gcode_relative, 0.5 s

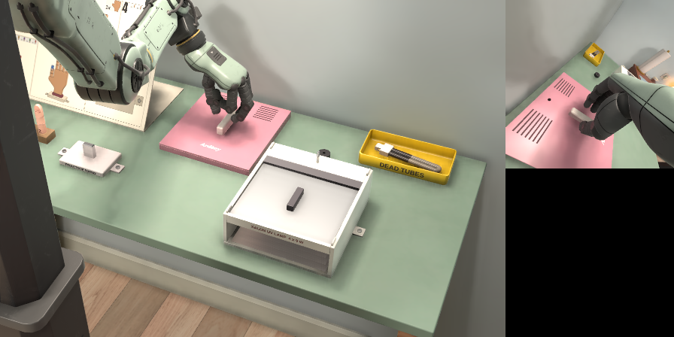R 652 -42 62, -1 0 -100, -9 -100 0, 32, tips 20 31 149, 30 82 150, 8 81 150, -13 49 79. Base. Camera -609 -530 1017, 73 25 -64, 33 -94 1

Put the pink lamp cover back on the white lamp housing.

G91 G1 X-0.5 Y0.3 Z-14.8 A0.0 B0.0 C0.0 S20.4
M100 (thumb) -0.2 6.2 0.0
M100 (index) 0.0 -6.3 0.0
M100 (middle) 0.0 -6.3 0.0
